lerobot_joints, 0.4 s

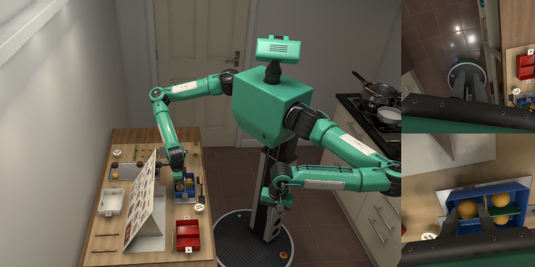R joints 68 43 -103 109 -111 67 -76, 464 -172 76, -6 7 -100, -55 -83 -3, 37. L joints 110 80 -109 125 93 -88 77, 438 401 342, 0 0 -100, 55 -83 0, 14. Torso joints 828. Base. Camera 1185 878 1308, -52 -64 -57, -78 62 2
{"right_j1.pos": 68.2, "right_j2.pos": 43.3, "right_j3.pos": -103.1, "right_j4.pos": 109.0, "right_j5.pos": -110.7, "right_j6.pos": 66.8, "right_j7.pos": -76.0, "right_grip.pos": 34, "left_j1.pos": 109.8, "left_j2.pos": 80.4, "left_j3.pos": -109.0, "left_j4.pos": 124.6, "left_j5.pos": 93.1, "left_j6.pos": -88.4, "left_j7.pos": 77.3, "left_grip.pos": 13, "t1.pos": 827.9, "forward.pos": 0.0, "left.pos": 0.0, "turn_left.pos": 0.0}

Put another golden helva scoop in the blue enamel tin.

{"right_j1.pos": 65.7, "right_j2.pos": 41.9, "right_j3.pos": -103.9, "right_j4.pos": 105.9, "right_j5.pos": -112.8, "right_j6.pos": 64.4, "right_j7.pos": -76.5, "right_grip.pos": 33, "left_j1.pos": 109.8, "left_j2.pos": 80.5, "left_j3.pos": -109.0, "left_j4.pos": 124.6, "left_j5.pos": 93.1, "left_j6.pos": -88.4, "left_j7.pos": 77.3, "left_grip.pos": 13, "t1.pos": 827.9, "forward.pos": 0.0, "left.pos": 0.0, "turn_left.pos": 0.0}
